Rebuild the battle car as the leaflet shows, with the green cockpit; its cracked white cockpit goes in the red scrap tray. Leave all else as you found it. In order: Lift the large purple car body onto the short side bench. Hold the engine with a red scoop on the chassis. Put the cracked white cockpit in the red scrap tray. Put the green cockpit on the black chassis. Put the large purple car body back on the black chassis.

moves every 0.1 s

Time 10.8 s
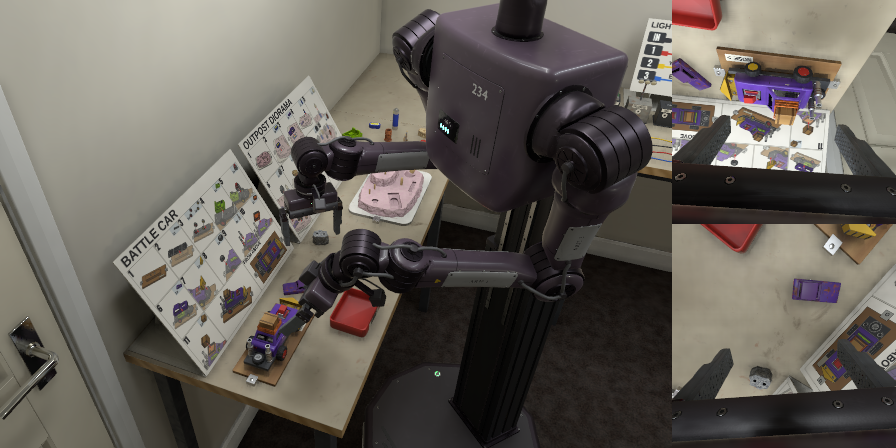C539 R485711499500600500406500466110e569673531 L480703435446582518468500405110e598677435

Le497504485
Le496504481
Le495503481
L501500500e494502480
Le493502479
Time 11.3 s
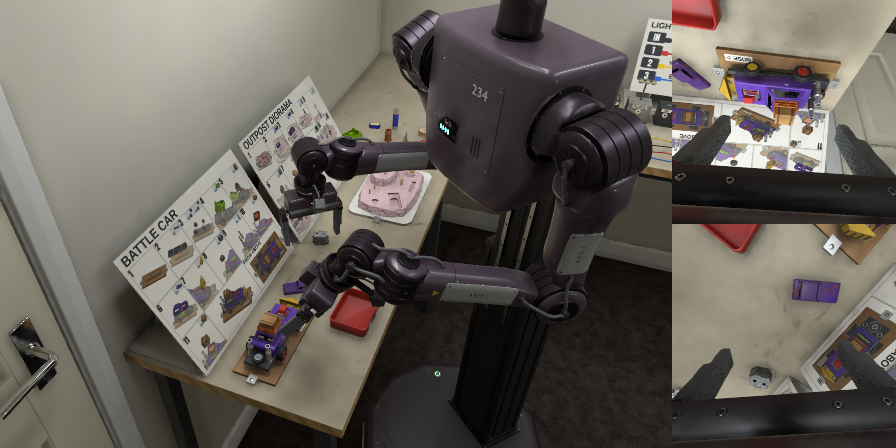C539 R485711499500600500406500466110e569673531 L480703435446582518468499405110e596678424

R502500500 Le492501477
Le491500475
Le490499472
Le490497470
Le489495469
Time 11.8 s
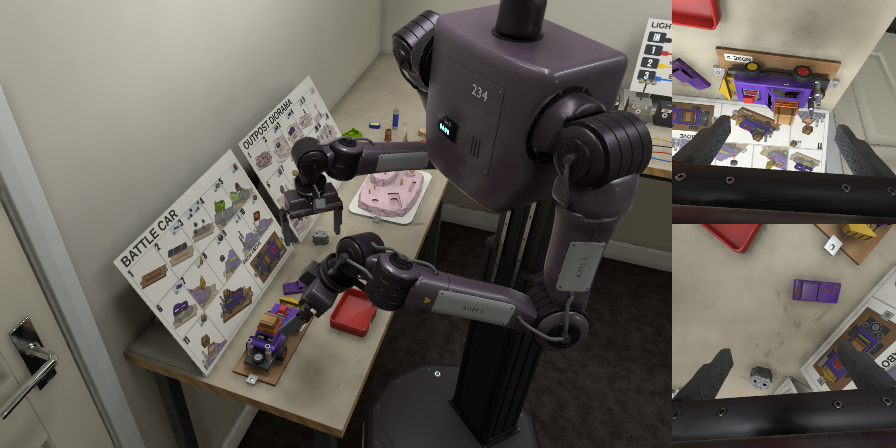C539 R486711499500600500406500466110e569673531 L480703435446582518468499405110e592678409

Le488493467
Le487491465
Le486488465
Le485486465
L501499501e485483465
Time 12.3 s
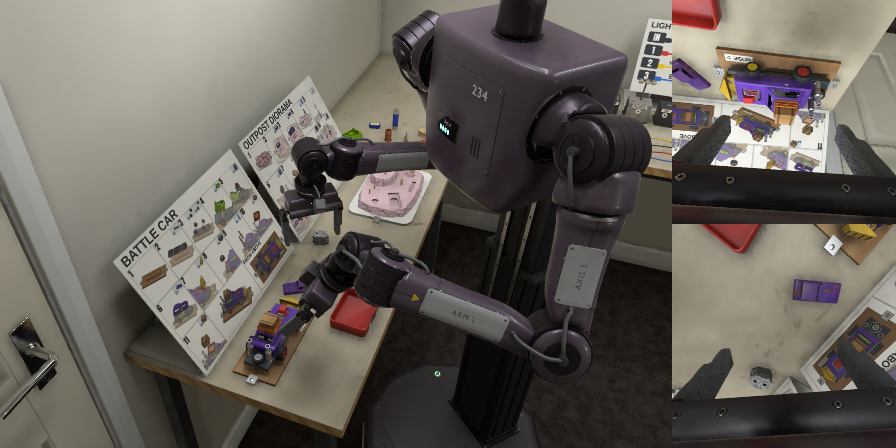C539 R486711499500600500406500466110e569673531 L480703435446582518468499405110e585672390

Le484481467
Le483479468
Le483477471
Le483476473
Le483475475
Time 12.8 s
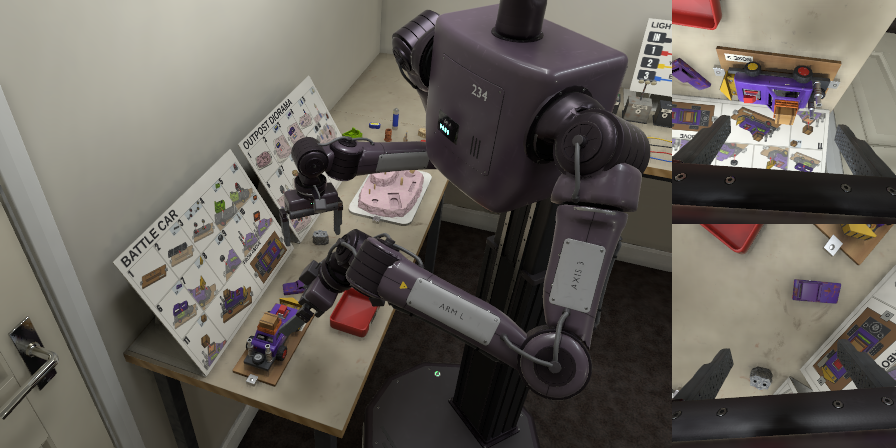C539 R486711499500600500406500466110e569673531 L480703436446582518468499405110e576660373

Le482474478
Le482472480
Le482471482
Le482471485
Le482471487
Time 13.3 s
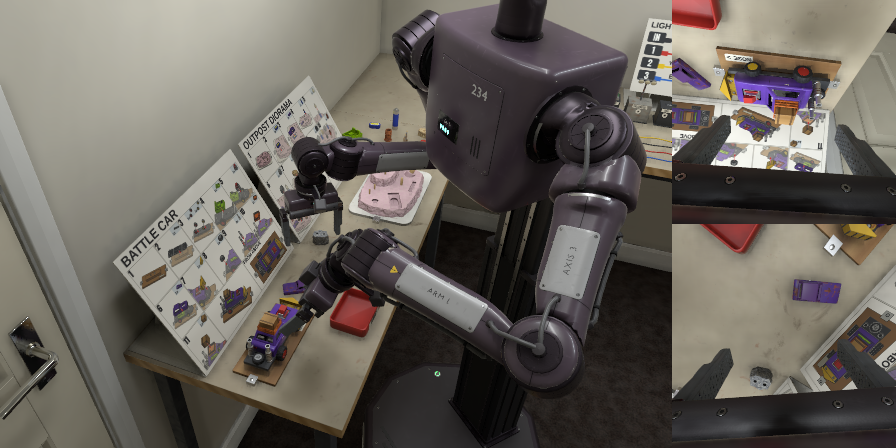C539 R486711499500600500406500466110e569673531 L480703435446582518468500405110e567645362

L501499500500501500474e484475491
L501500500498503500500
L501500500497506500500
L501500501495508500500
L499499500494510501500
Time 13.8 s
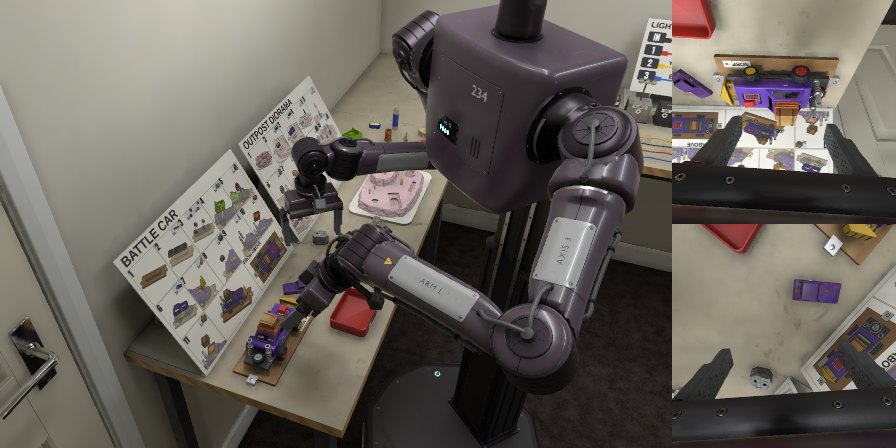C539 R486711499500600500406500466110e569673531 L480703435447583519459494409084e562638360

L499500501493513501500
L499501501492514501500e490491501
L499500501491514501500
L498500502491514501500
L498501502492514500500
